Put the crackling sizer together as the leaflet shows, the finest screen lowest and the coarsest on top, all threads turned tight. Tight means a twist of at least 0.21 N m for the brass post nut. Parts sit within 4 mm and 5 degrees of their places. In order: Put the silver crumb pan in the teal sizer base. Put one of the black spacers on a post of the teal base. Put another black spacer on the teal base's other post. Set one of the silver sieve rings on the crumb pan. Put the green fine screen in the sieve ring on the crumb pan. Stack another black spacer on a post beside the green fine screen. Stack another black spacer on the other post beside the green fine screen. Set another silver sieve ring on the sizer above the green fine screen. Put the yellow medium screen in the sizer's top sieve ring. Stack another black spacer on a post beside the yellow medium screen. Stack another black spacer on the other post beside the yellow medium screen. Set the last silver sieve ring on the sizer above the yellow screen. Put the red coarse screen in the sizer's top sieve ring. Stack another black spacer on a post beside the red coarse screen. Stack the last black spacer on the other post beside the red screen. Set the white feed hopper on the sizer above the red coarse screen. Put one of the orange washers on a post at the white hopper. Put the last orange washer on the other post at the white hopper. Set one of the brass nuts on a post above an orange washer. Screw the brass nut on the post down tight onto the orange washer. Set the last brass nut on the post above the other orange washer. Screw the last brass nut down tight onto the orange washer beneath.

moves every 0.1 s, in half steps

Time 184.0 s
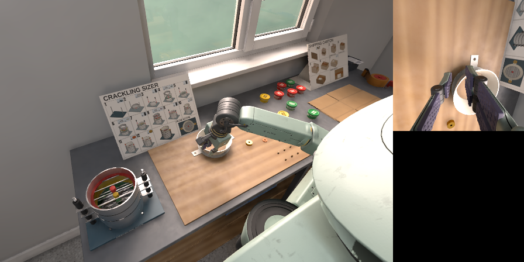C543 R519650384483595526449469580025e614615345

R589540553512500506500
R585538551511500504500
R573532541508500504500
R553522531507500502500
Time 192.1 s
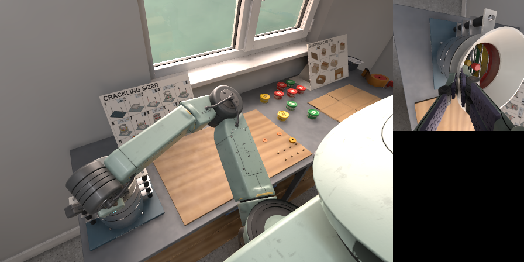C543 R447634321478590537454457578006e523584364

R498474501
R500462500
R502462499
R501474502500498500500
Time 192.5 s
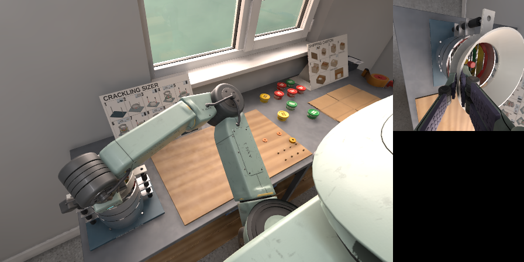C543 R447629321479591537454458578006e523582362

R501486502497498500500
R501494502
hold
hold
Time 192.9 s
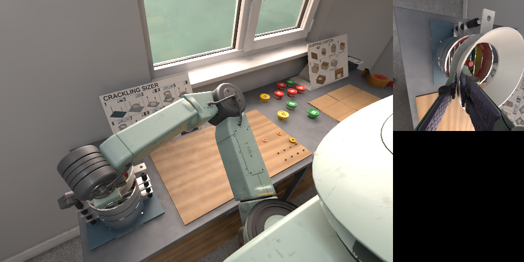C543 R447626321479591535453459578006e524582363

hold
R499502498504500499500
R498504497507502500500
R498512497
R500518500
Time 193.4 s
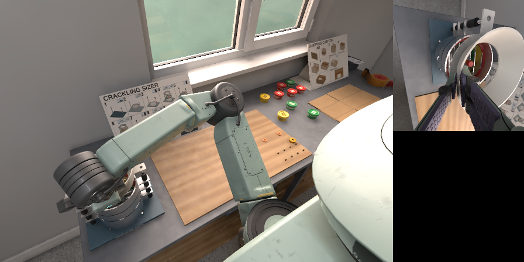C543 R447627321479590538453457577006e523580361

R501526502
R500528500
R500528500
R500522500
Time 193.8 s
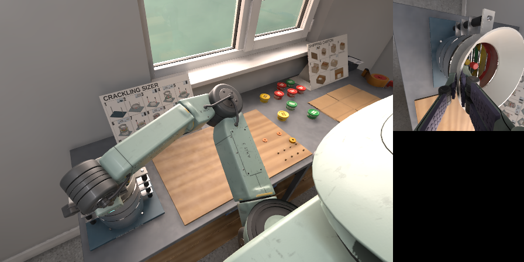C543 R447633321479590538453457577006e522582362

R500512500
hold
hold
R500500500499500498513
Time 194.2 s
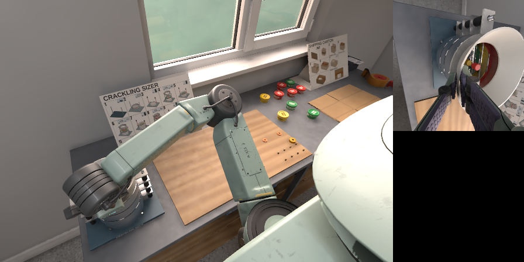C543 R447635321479590538454456577006e522583363

hold
hold
hold
hold
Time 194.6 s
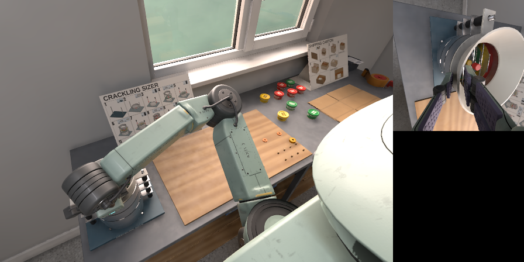C543 R447635321480590538453457577019e522583363

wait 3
R502492496e498502501
R507474490e498494497
R513454488
R522440493
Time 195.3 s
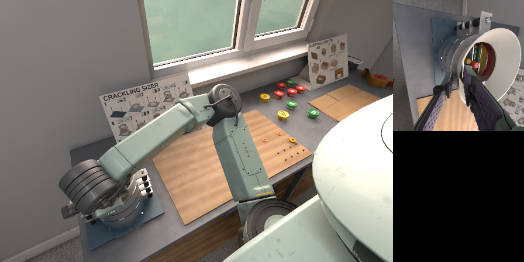C543 R448630319480590538453457577019e522582362

R537442510496498498500
R557456533495496496500
R571480552495496496500
R584500562494496495500
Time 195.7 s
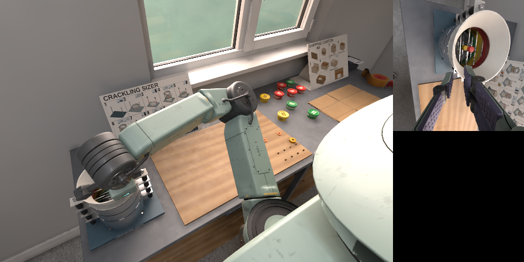C543 R459620325480592535451460577019e535582365

R590514567492496496500e627540523
R591524569494496495500e636538511
R590528567494496495500e641532495
R589532566492496493500e642526479
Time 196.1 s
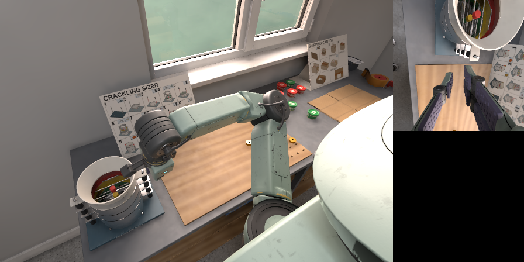C543 R476624337481593530448464578019e563591368

R589532569494496495500e642526466
R589532566494494495500e635526454
R589532566494494495500e622534449
R589532566494496495500e610530440
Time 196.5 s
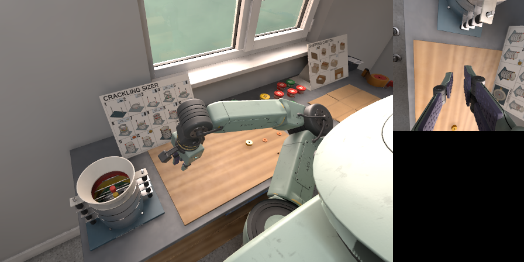C543 R497631353483596524443471577019e591597360

R589532569494496495500e597538443
R590530567494496495500e584546445
R589530566494496495500e575530439
R590532567495496494500e565524439
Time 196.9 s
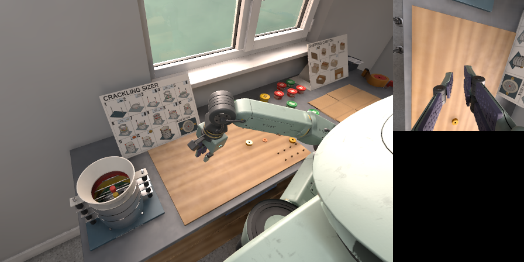C543 R515638367485597518440477576019e610606347

R590530567495496494500
R586532565495494494500
R586532565495494494500e534520459
R587532567495496494500e531494454
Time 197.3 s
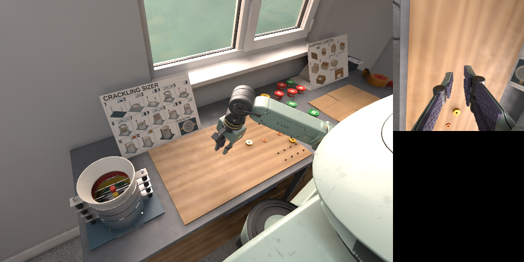C543 R534645381488598513436482575019e619612337

R590530567495496494500
R587530567495496494500
R589530569495496494500
R587530567495494494500
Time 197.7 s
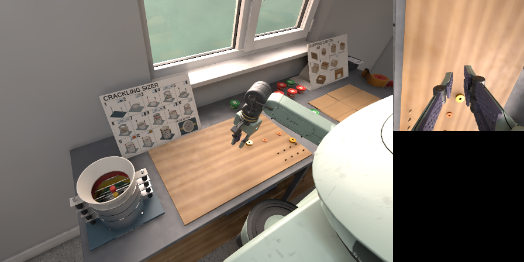C543 R553651395492599509433488573019e623614332

R589530569495494494500
R587530567495496494500
R586530565495496494500
R586530565497494492500
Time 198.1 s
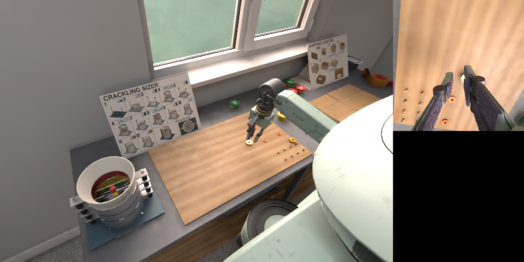C543 R572658409495600504430494571019e623617333

R585532567497494492500
R582530566498496494500
R570524557498496494500
R548516541
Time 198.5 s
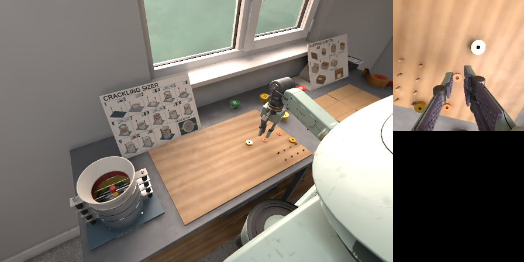C543 R589664422498600500427499569019e620618338

R526508525500498497500
R510504513
hold
hold
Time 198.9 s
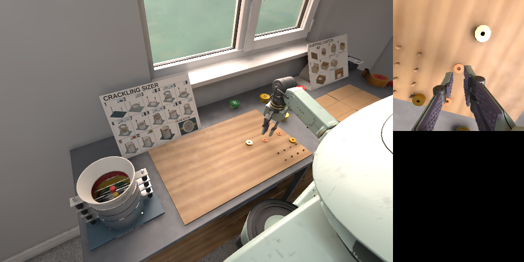C543 R593665425499600500427500568019e619618339

hold
hold
R500524500499500498514
R500548500
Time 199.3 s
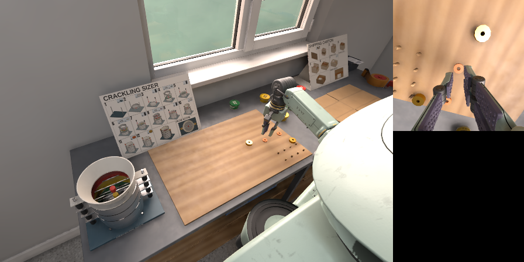C543 R593667425500600500427500568019e619619339

R498558501
R500550500
R499530498
R500510500
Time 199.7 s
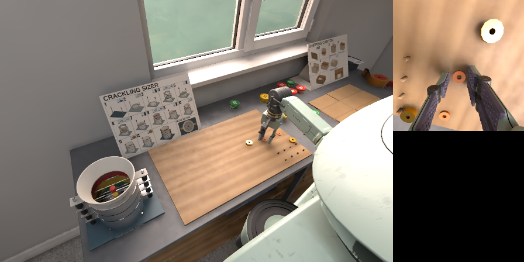C543 R593677425500600500427501568033e619624339

hold
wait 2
R500500500500500500481
hold
hold
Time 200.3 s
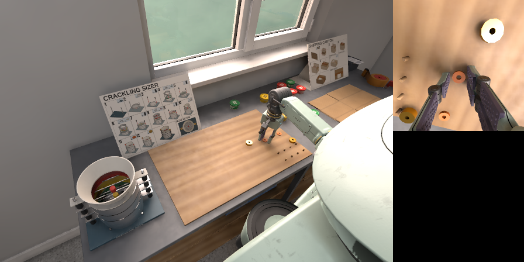C543 R593677425500600500427500568028e619624339

hold
hold
hold
hold
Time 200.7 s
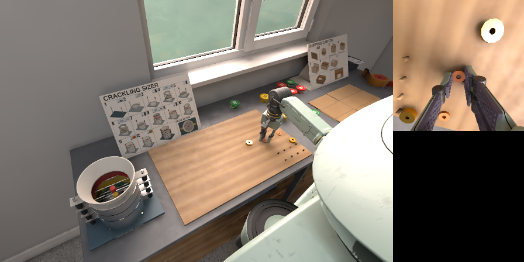C543 R593677425500600500427500568022e619624339

R500500500500500500490
hold
hold
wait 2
R500496500
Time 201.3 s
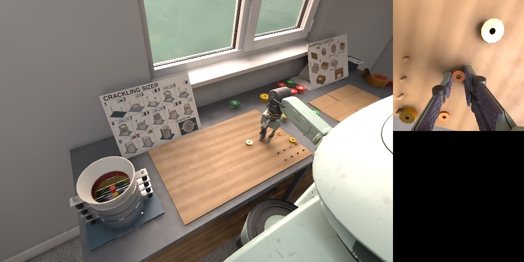C543 R593677425500600500427500568021e619624339

R500482500
R496468498
R483462490
R464462479
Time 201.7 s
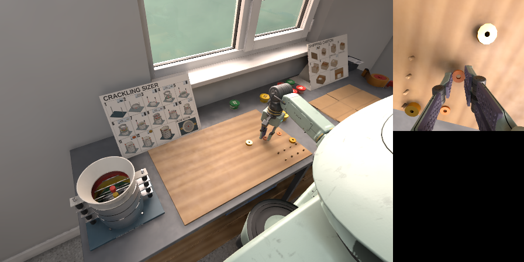C543 R591672424500600500427500568021e619621339

R439462465
R419460455
R409460448e499472498
R408462447e496456498
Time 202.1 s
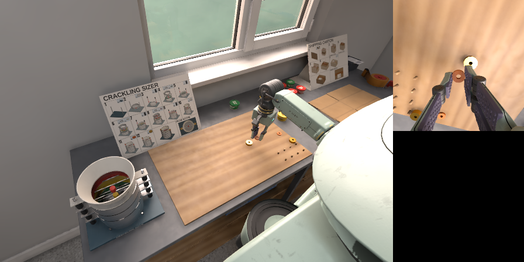C543 R579664417501600501427500568021e620616338

R404462445
R402462446
R403462447
R405462446
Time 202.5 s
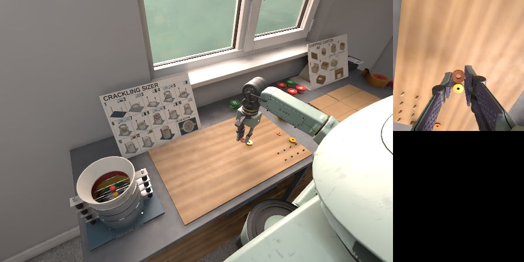C543 R556655404501600500427500568021e617609339

R405464446
R405464446498498501500
R405462446
R406464448
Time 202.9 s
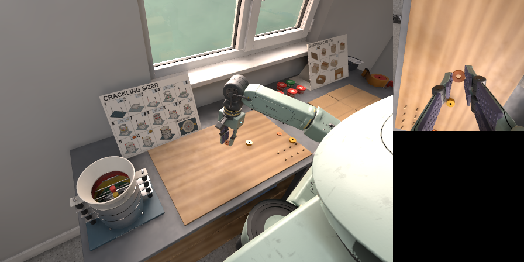C543 R536648393501600500426500567021e611602345

R403462447
R402462446
R404462445
R405464446
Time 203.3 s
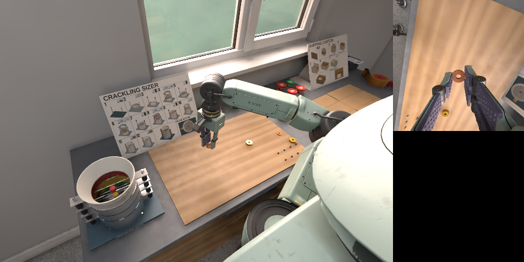C543 R516640382501600500426501567021e600595352

R405462446e430470537
R403462447e423474537
R406464448
R405464446
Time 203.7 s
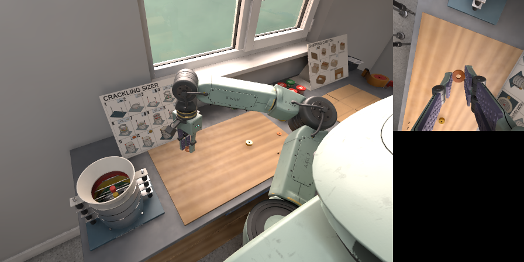C543 R497632370501600500426501567021e584588360

R405462446501498502500
R404462445e407476522
R405464446e401484521
R406466448e395500523
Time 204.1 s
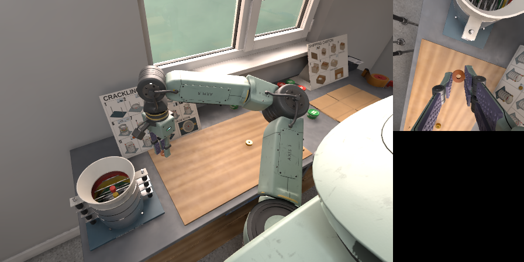C543 R479625360501600500425500567021e564582364

R403470447e392496513
R402474446
R400480443e390492497
R403488443500498503500e389510498
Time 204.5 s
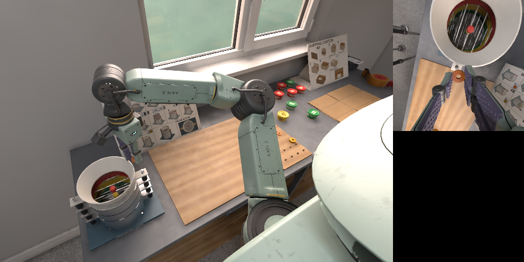C543 R456618347501600500426500567021e541580365

R401496444e392508489
R402502446
R398502444
R400504443
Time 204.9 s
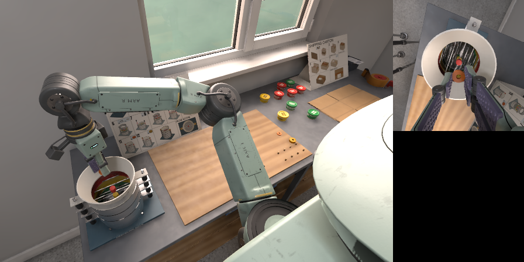C543 R435618336501600500425501566021e518581360

R403510447
R412518453
R435522463
R458522477
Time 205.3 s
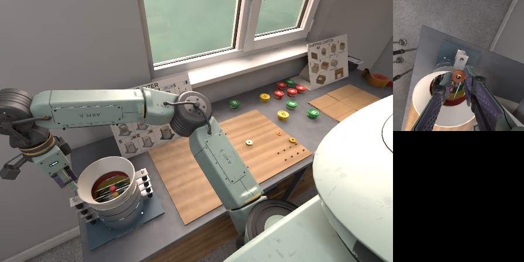C543 R417621325501600500425501566021e500582352

R481514492
hold
R498502501
hold
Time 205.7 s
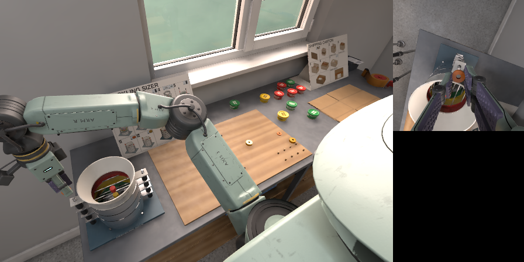C543 R415623324500600500425500566021e499583351

R500504500
R501518502
R501534502502498499500
R500542503
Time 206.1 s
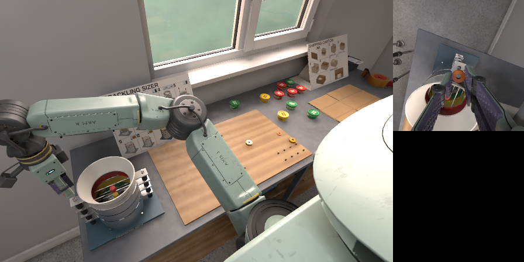C543 R415625324500600500425500566021e499585352

R498542501500500497500
R500534500
R500526500
R501524502
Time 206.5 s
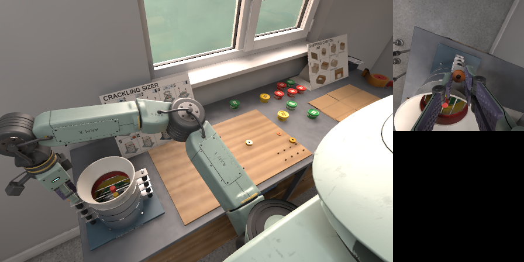C543 R415634324501600501425501566021e498588353

R501524502
R500516500
hold
hold
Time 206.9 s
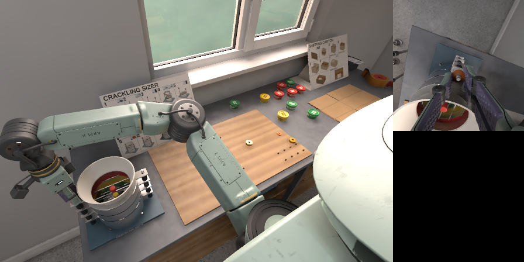C543 R415637324501600501425500566021e498589354

R500500500500500500510
R500500500500500500508
hold
hold
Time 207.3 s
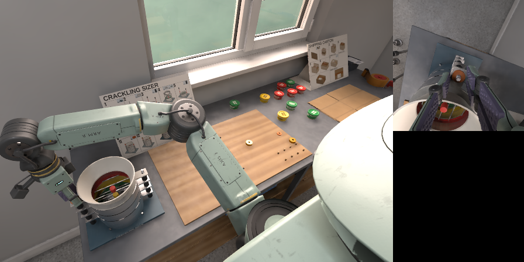C543 R415637324501600501425500566030e498589354

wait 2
R500498500
R500480500
R500458500
R504436502500504500500
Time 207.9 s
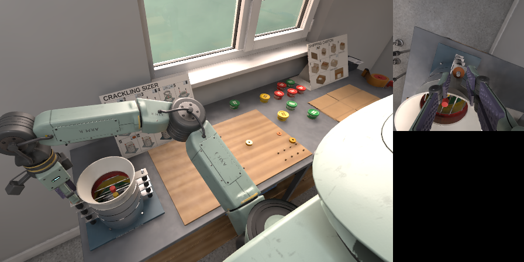C543 R415631324501600500425500566030e498587353

R512428506500506500500
R534436519500508500500
R558456534500508500500
R582474546500508500500
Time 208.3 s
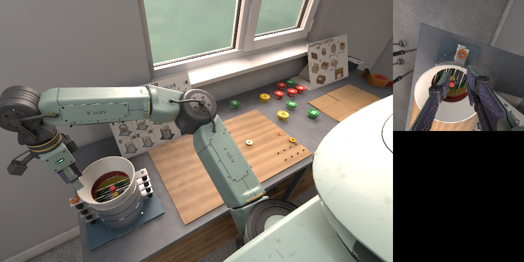C543 R424619330500600500429500570030e505581354

R594488552500508500500
R599496556500510500500
R603500558499510498500
R604502559499510498500
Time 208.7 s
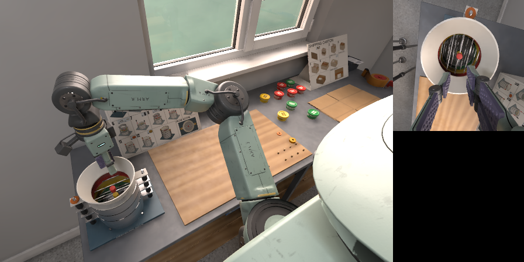C543 R445618341500600500434499575030e526580362

R603504558499510498500
R603508558500510497500
R603514558500508497500
R603520558499508498500
